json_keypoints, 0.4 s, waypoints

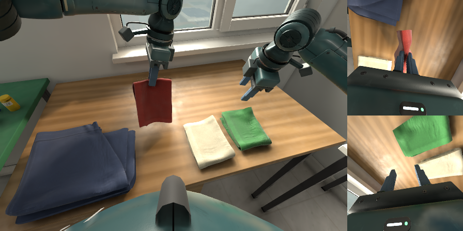R 511 -232 939, 35 6 -94, -93 10 -34, 50. L 522 68 967, -2 24 -97, 98 22 4, 9. Base. Head 0 46. Camera 110 0 1230, 70 0 -72, 0 -100 0
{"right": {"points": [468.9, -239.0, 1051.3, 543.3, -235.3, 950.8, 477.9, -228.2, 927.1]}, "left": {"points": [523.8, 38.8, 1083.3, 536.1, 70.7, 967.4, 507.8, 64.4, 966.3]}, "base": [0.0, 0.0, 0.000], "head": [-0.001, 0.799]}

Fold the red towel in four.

{"right": {"points": [469.0, -239.1, 1051.3, 543.3, -235.4, 950.9, 477.9, -228.3, 927.1]}, "left": {"points": [522.8, 39.2, 1083.4, 532.9, 71.1, 967.4, 507.6, 64.6, 966.4]}, "base": [0.0, -0.1, 0.000]}
